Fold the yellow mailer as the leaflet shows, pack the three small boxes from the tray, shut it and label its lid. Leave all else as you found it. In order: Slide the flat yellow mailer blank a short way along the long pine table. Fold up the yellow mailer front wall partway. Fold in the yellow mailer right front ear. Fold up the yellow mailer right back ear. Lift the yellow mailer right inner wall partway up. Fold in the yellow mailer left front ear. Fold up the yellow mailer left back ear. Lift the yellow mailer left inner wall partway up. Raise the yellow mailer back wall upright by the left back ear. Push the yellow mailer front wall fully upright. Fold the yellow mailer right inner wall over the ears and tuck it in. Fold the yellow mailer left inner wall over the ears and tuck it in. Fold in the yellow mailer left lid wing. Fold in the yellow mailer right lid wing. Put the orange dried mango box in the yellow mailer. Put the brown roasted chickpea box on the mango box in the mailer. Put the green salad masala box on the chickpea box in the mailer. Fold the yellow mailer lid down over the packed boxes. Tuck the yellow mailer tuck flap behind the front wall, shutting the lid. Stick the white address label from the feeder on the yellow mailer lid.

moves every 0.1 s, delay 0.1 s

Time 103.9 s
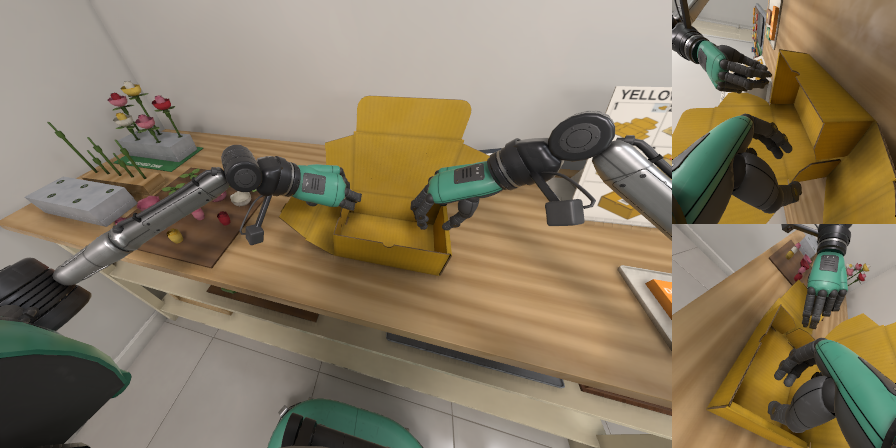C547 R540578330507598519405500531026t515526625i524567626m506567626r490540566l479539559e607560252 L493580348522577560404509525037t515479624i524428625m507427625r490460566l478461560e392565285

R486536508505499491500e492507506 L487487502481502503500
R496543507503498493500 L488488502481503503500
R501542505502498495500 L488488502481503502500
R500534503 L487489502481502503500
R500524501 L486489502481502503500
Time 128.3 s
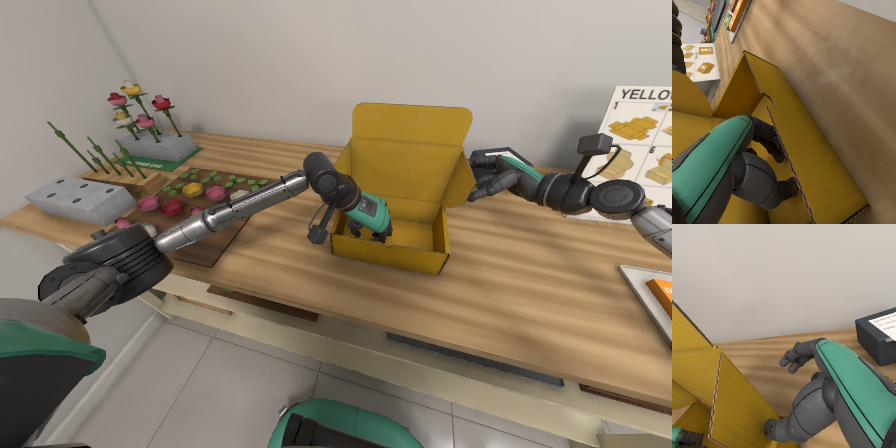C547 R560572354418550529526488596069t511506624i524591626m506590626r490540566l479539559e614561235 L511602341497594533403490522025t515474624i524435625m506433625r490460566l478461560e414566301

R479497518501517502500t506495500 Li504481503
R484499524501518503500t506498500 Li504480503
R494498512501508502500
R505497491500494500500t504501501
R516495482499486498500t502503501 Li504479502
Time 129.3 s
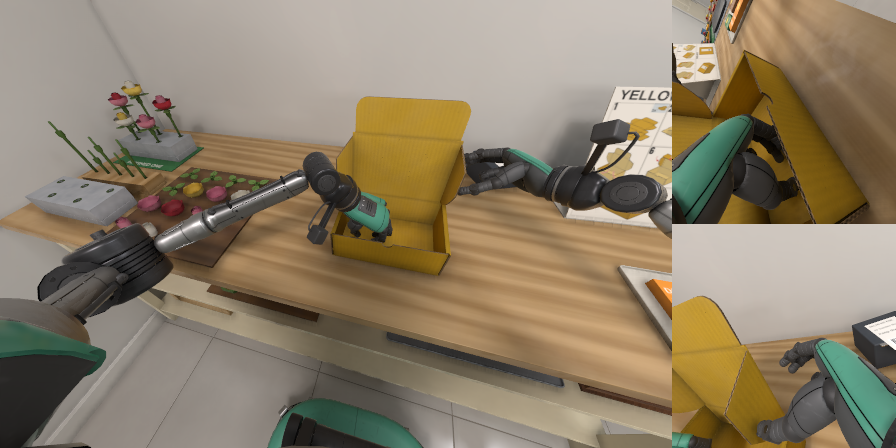C547 R563567352418550528525488596073t518503625i524591626m506590626r490540566l479539559e616557234 L511602341498594533403490522025t515474624i523434625m506433625r490460566l478461560e414566302

hold
R501501502 Li505478502
hold
R502501499499500498500 L498511499i505477502
R508501486498499492500t500505500i500498500m500497499r500500499 L497500495499500502500
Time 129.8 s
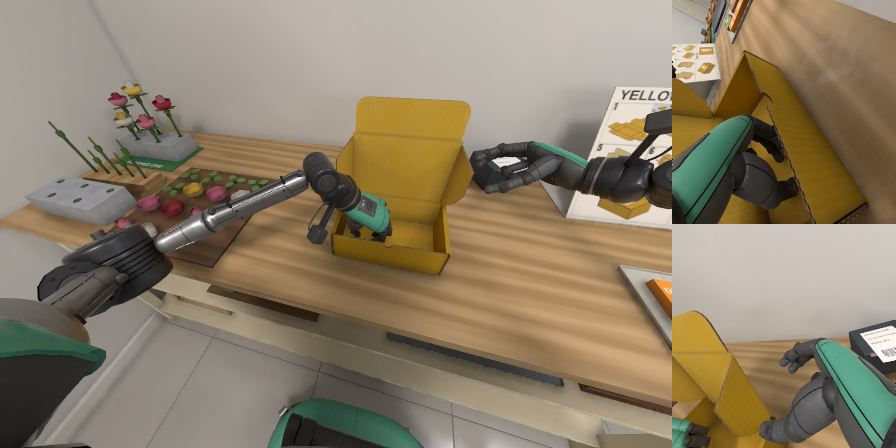C547 R571564350416550522518487598073t515503625i524591626m506590626r490540566l479539559e616557233 L511602341498594533403490522025t515474624i523434625m506433625r490460566l478461560e414566302

R514500473496498485500t500501500i500499500m500499500 L496485490498500500500e492492500
R516499465496498482500t500506500i500497500m500497500 L496467486497499496500e489488501
R516498463496499481500t499498500i499500500m500501500 L495451486497498492500i499506499
R517500463494500481500i500501500 L490451485495497489500i496518498
R520501466493503483500i500501500 L484457487494497486500i496519498
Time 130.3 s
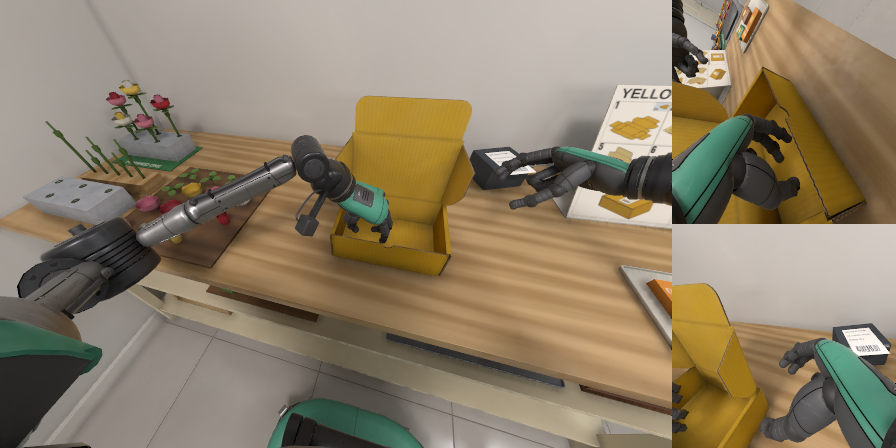C547 R577565337430570517513489598067t515507625i524589626m506588625r490540566l479539559e621547221 L509590336502596529402495521036t515474624i528413627m506433625r490460566l478461560e410562301

R523503472492508487500 L475470490493497484500
R524505478491513491500 L466481494492498483500
R524505483491516493500 L456490501491499483500i500502500
R523505486492517495500 L449494509491500483500
R523504488492517495500 L445497515491501484500
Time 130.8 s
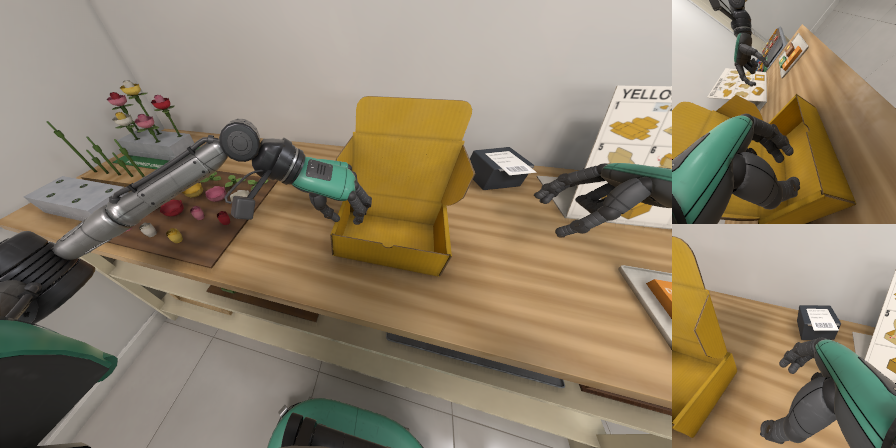C547 R590567323450585516528499596071t515504625i524590626m506589625r490540566l479539559e622534208 L496575331527594518404525516026t515474624i524432625m506433625r490460566l478461560e391558289

R524505488492517495500 L446497518490501484500
R524505488492517495500 L453496520489500485500
R523505488492517496500r500500501 L463496522487498487500
R523505488492517496500 L479495525485496491500
R523505488492517496500 L494494527483495494500
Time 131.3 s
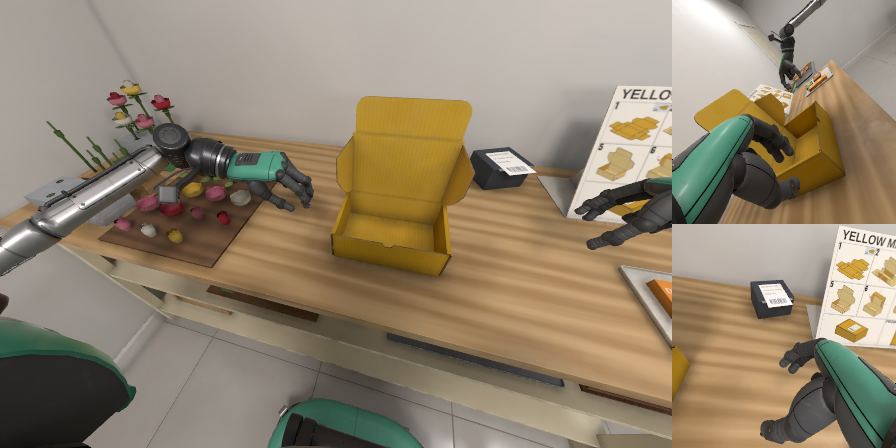C547 R602570317462591518556508582071t515504625i524590626m506589625r490540566l479539559e622530203 L473572339552585502415552508026t515473624i524433626m506433625r490460566l478461560e381555276

R524505488492517495500 L505493527482495495500e520511523
R524505488492517495500 L508493526482495496500
R523505488492517495500 L509493525482495496500
R523505488492517496500 L509493525482494496500
R523505488491517496500 L509493525482494496500
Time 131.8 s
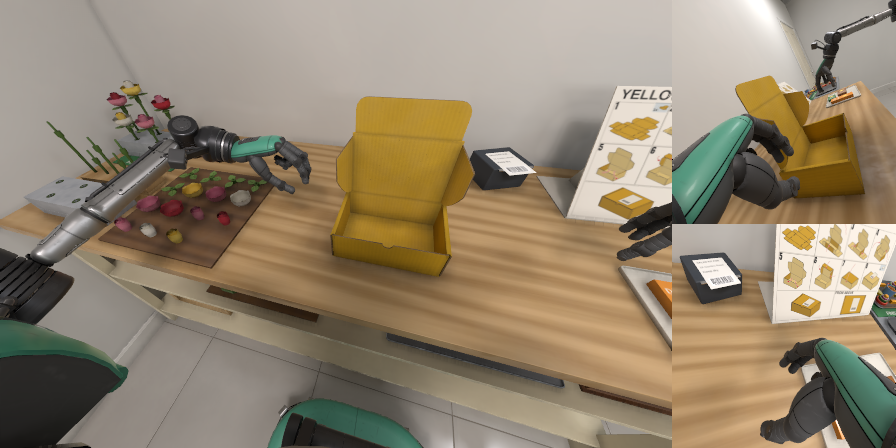C547 R615572310474595515579512560071t515504625i524590626m506589625r490540566l479539559e621530203 L473569352560577481420558483026t515473624i524433626m506433625r490460566l478461560e390560286

R523505488491517495500 L509493525482494497500
R523505489492517495500 L510493525482494497500
R523505489492517495500 L510493525483494496500
R524505488492517496500 L509493525483494496500
R524505488492517496500 L509493525482494496500
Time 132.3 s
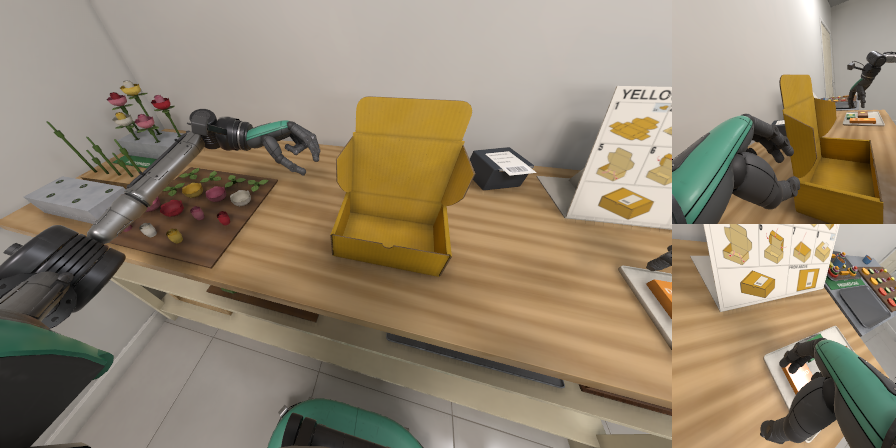C547 R627575304484598507594513531071t515504625i524590626m506589625r490540566l479539559e622534208 L479564365568564465427553457026t515473624i524433626m506433625r490460566l478461560e402561296

R523505489492517495500 L509493524482494496500
R523505489492517495500 L508494522484495497500
R524505489492518495500 L505496514491497498500
R524506488492518495500
R523508489492517495500 L500500500500499500500
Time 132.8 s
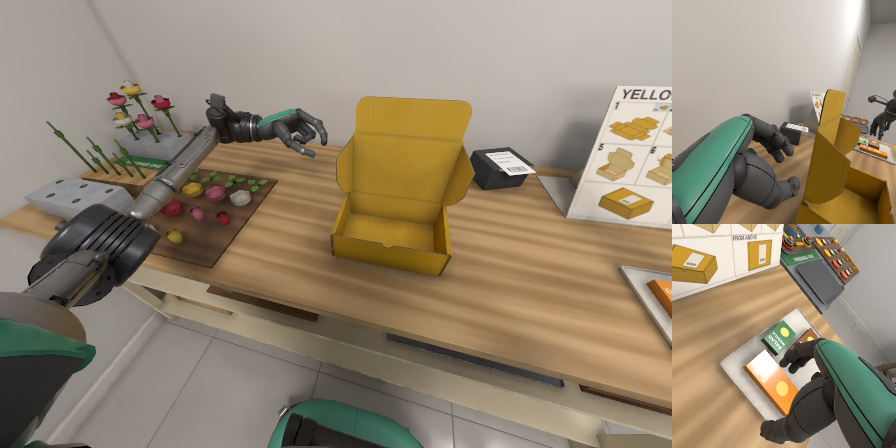C547 R640578298492600497600508499071t515504625i524590626m506589625r490540566l479539559e622539214 L483561375575549454434543438026t515473624i524433626m506433625r490460566l478461560e412559304

R522513489492516496500
R517528492494512497500e498509510
R511538494496508498500e499506505
R506527497e499505502 Le497497500
R502510499e500502501
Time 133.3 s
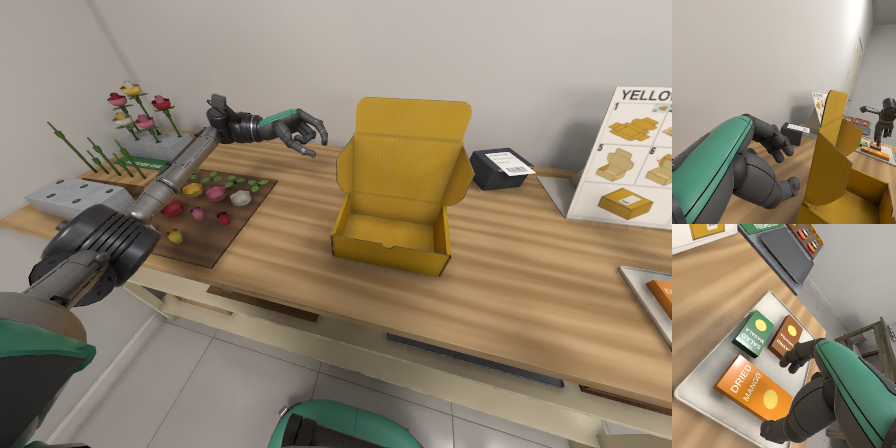C547 R650589293496599487597501474071t515504625i524590626m506589625r490540566l479539559e621544220 L483561376575549455435543437026t515473624i524433626m506433625r490460566l478461560e412559304

R500500500500500499500
hold
hold
hold
hold
R500499499 L500499498
